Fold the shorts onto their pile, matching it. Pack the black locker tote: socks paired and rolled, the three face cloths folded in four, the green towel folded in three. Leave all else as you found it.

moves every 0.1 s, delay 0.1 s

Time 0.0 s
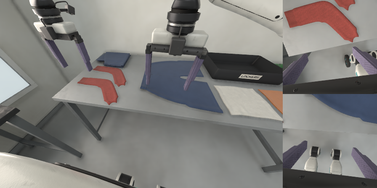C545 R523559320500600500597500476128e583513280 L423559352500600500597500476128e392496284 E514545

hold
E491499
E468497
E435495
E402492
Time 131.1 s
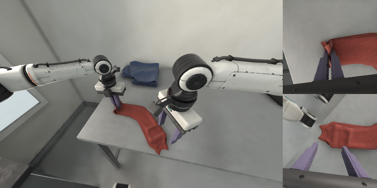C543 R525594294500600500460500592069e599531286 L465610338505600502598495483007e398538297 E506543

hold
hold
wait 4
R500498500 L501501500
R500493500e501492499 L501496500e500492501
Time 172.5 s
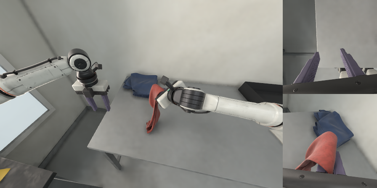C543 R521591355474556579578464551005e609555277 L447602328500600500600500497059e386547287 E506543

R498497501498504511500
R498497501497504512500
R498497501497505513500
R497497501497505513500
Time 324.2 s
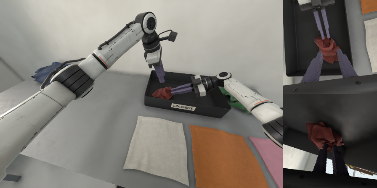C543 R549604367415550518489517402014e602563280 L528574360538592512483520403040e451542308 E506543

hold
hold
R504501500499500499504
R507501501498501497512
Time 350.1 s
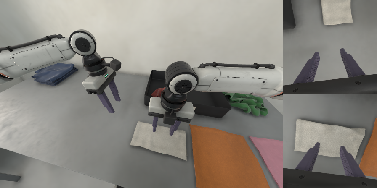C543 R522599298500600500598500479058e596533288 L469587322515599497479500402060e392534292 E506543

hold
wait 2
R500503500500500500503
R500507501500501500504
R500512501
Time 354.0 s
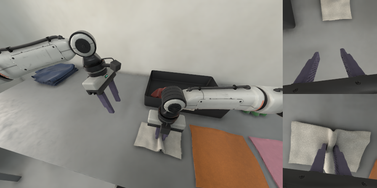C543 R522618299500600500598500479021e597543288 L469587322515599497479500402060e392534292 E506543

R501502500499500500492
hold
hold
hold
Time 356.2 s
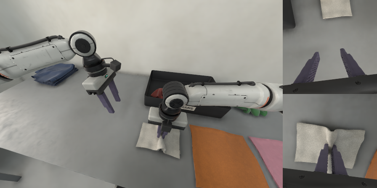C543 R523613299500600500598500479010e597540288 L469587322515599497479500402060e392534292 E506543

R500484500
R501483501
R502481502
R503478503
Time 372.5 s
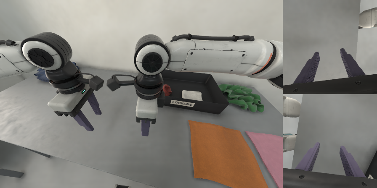C543 R504586296499600499509501600058e579522293 L453586301500600500491500400060e381531281 E506543

B446500500
B450500500
R500500500 B458500500
B471500499
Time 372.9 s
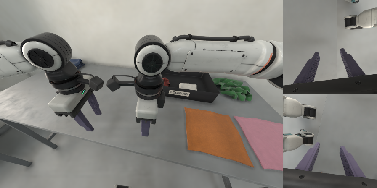C543 R504586296500600500509500600058e579522293 L453586301500600501491501400060e381531282 E506543

B487500499
B499500498
B503500493
B502500486
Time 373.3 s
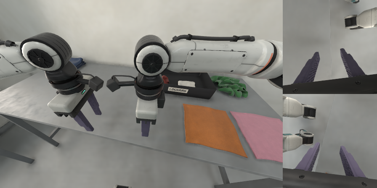C543 R504586296500600500509500600058e579522293 L453586301500600501491501400060e381531281 E506543

B500500479
B499500473
B499500468
L501500500 B499500462
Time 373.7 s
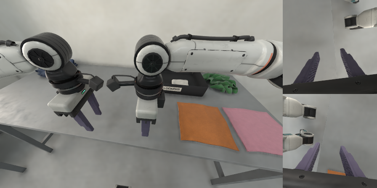C543 R504586296500600500509500600058e579522293 L453586301500600500491500400060e381531281 E506543

B500500456
R501500500 B500500451
B500500446
B500500441
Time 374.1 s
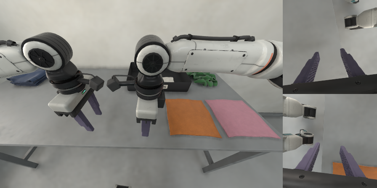C543 R504586296499600500509500600058e579522293 L453586301500600500491500400060e382531282 E506543

B500500437
B500500433
B500500429
B500500426
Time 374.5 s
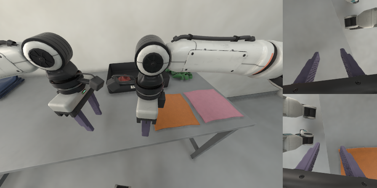C543 R504586296499600500509500600058e577522295 L453586301500600500491500400060e380531278 E506543

B500500424
B500500421
B500500419
L501500500 B500500418
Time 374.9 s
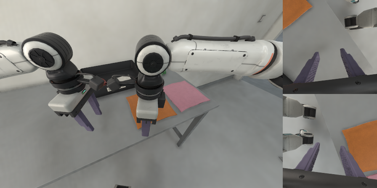C543 R504586296499600500509500600058e579522293 L453586301500600500491500400060e382531282 E506543

B500500418
B500500417
B500500417
B500500418
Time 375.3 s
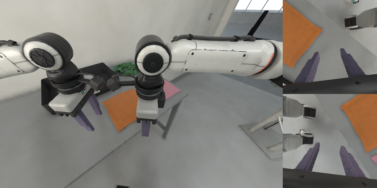C543 R504586296499600500509500600058e579522293 L453586301500600500491500400060e382531282 E506543

B500500419
B500500421
B500500423
B500500425
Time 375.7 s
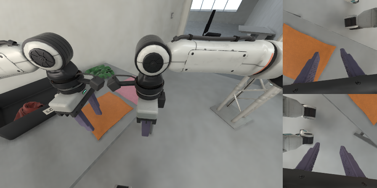C543 R504586296499600500509500600058e577522295 L453586301500600500491500400060e380531278 E506543

B500500428
B500500432
B500500436
L499500500 B500500440
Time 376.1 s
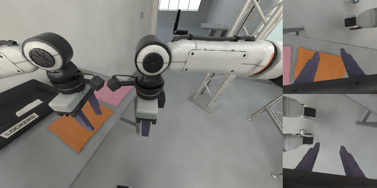C543 R504586296499600500509500600058e579522293 L453586301500600500491500400060e382531282 E506543

B500500444
B500500449
B500500454
B500500460
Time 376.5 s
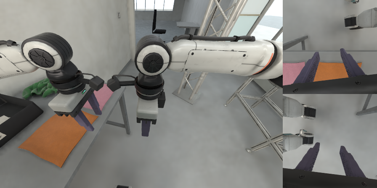C543 R504586296499600500509500600058e578522294 L453586301500600500491500400060e380531280 E506543

B500500465
B500500471
B500500478
B500500484
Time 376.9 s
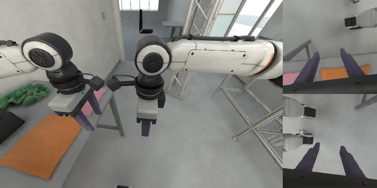C543 R504586296499600500509500600058e579522293 L453586301500600500491500400060e381531282 E506543

R499500500 L499500500 B500500490
hold
B505500499
B514500500
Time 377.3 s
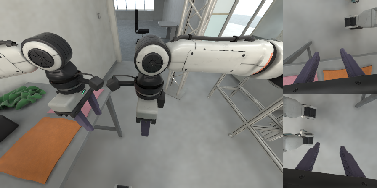C543 R504586296500600500509500600058e579522293 L453586301500600501491501400060e382531282 E506543

B525500500
B535500500
B544500500
B551500500
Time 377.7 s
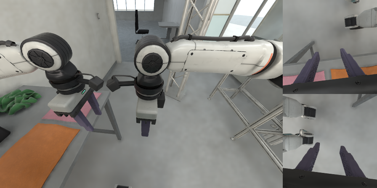C543 R504586296500600500509500600058e579522291 L453586301500600501491501400060e381531279 E506543

B557500500
L500500500 B561500499
B564500499
B565500500
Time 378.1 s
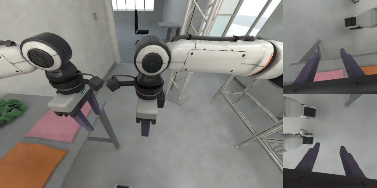C543 R504586296500600500509500600058e579522293 L453586301500600501491500400060e381531282 E506543

B566500500
B564500500
B561500500
B555500500
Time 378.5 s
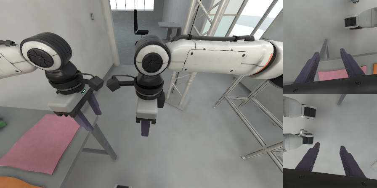C543 R504586296499600500509500600058e579522289 L453586301500600500491500400060e381531278 E506543

B549500500
B542500500
B534500500
B524500500
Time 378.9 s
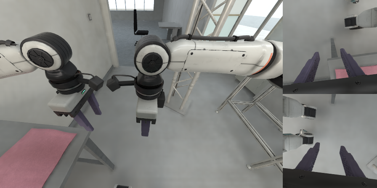C543 R504586296499600500509501600058e579522291 L453586301500600500491500400060e381531279 E506543

B514500500
hold
B500500504
B499500511
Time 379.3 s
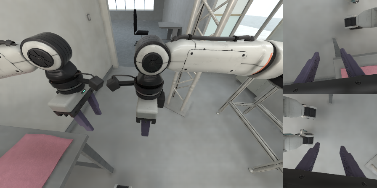C543 R504586296499600500509500600058e579522293 L453586301500600500491500400060e381531282 E506543

B500500518
B500500525
B500500532
R499500500 B501500538
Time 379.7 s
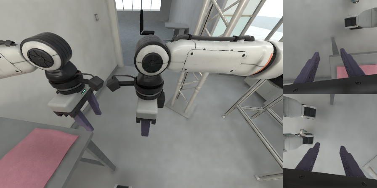C543 R504586296499600500509500600058e579522293 L453586301500600500491500400060e381531281 E506543

L499500500 B501500543
B500500549
B500500555
B500500560
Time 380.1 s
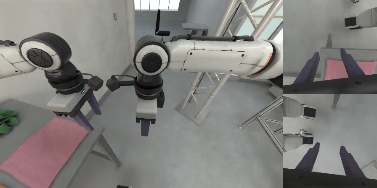C543 R504586296500600500509500600058e579522293 L453586301500600501491501400060e381531281 E506543

B500500564
B500500568
L499500499 B500500572
B500500575
